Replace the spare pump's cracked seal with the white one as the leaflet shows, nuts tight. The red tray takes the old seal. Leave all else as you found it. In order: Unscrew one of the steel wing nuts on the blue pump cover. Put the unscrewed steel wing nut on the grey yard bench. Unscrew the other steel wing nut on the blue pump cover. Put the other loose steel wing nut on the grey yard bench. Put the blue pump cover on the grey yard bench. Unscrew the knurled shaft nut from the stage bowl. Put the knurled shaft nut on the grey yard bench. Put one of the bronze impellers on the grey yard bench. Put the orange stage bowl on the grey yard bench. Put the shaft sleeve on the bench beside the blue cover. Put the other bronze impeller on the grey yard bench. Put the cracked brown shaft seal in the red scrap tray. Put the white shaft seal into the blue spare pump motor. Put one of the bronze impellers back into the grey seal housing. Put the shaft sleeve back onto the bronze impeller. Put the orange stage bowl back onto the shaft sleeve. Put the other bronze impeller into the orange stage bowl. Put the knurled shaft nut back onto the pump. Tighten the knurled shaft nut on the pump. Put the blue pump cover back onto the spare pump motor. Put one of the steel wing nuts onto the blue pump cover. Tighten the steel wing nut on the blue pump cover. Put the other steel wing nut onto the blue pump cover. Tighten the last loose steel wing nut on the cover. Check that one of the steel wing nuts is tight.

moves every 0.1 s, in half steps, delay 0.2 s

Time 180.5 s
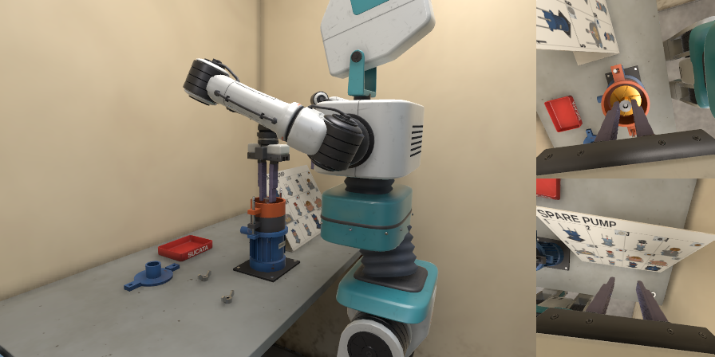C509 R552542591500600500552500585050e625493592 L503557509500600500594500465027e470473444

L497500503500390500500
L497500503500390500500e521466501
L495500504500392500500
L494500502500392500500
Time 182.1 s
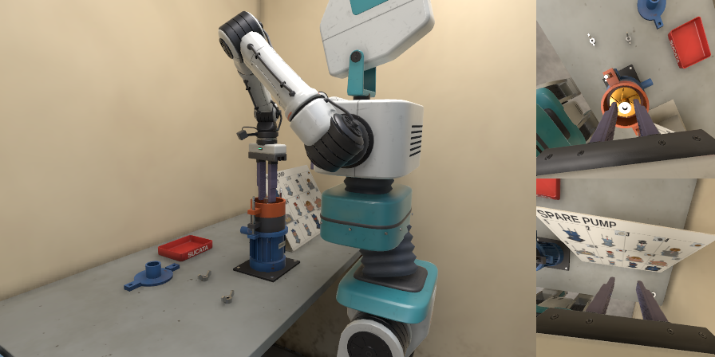C509 R552542591500600500552500585050e625493592 L502557510500600500436500577036e488451446

hold
hold
L501500502500546500500
L501500502500592500500
L500502500500608500500
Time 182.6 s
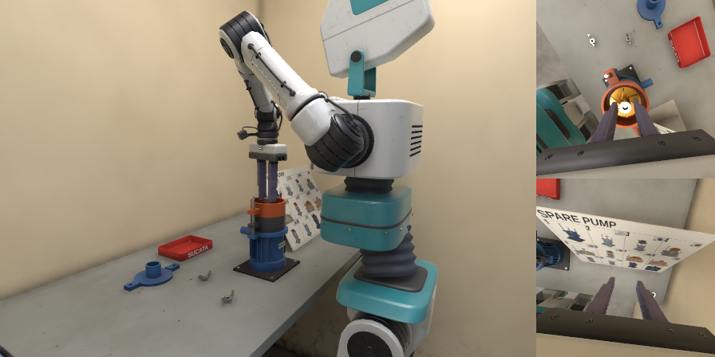C509 R552542591500600500552500585050e625493592 L502557510500600500448500585036e487453446

L499500498500610500500
L500500500500610500500
L500500500500610500500e475528495
L500500500500610500500
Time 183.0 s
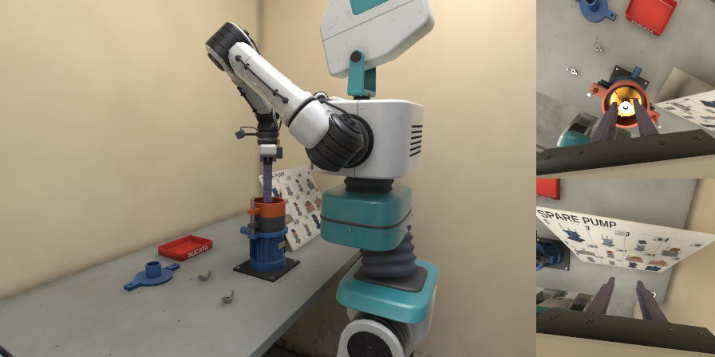C509 R552542591500600500552500585050e625493592 L502557510500600500527500596036e479460445

L500500500500610500500
L500502500500610500500
L500502500500610500500
L500500500500610500500
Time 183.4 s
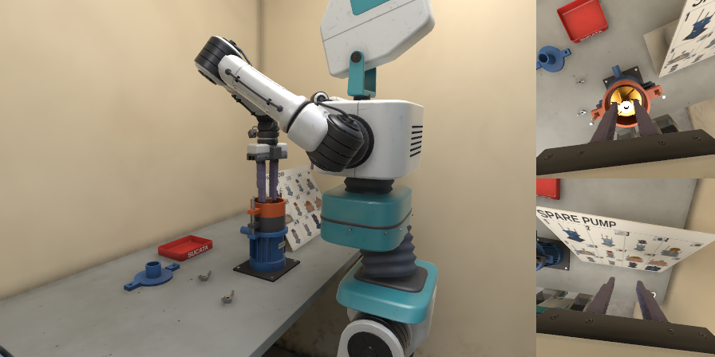C509 R552542591500600500552500585050e625493592 L502557510500600500585500553036e474467444

L500500500500610500500e485524497
L500500500500610500500
L500500500500610500500
L500500500499610498500
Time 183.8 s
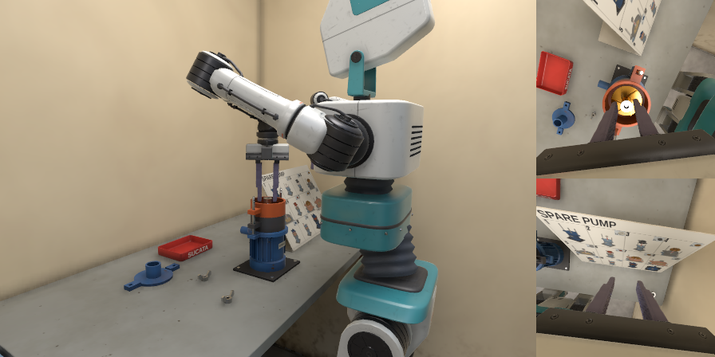C509 R552542591500600500552500585050e625493592 L502557510499600500593501463036e470474444

L500500500499610498500e490522500
L500500500500610500500
L502500499500612500500
L502502499500612500500
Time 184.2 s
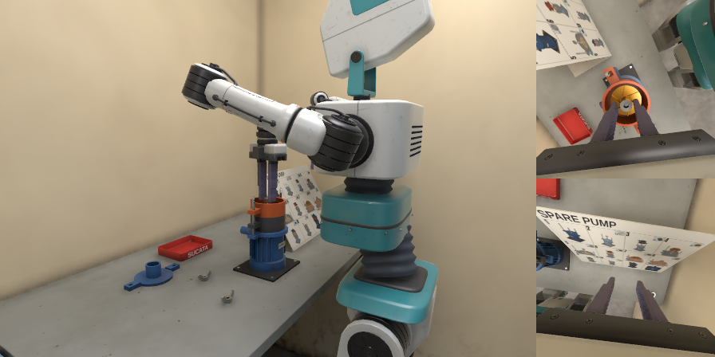C509 R552542591500600500552500585050e625493592 L502557510500600500535500406036e467479444

L498500501500610500500
L498500501500610500500e495518504
L500500500500602500500
L500500500500564500500
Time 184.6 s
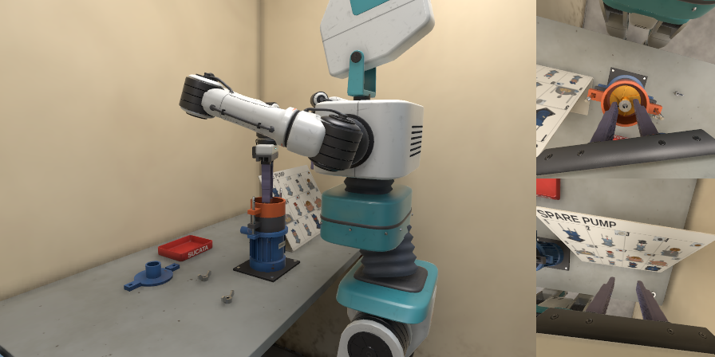C509 R552542591500600500552500585050e625493592 L502557510500600500453500412036e465485444

hold
L500500500
L502500499500500500464
hold
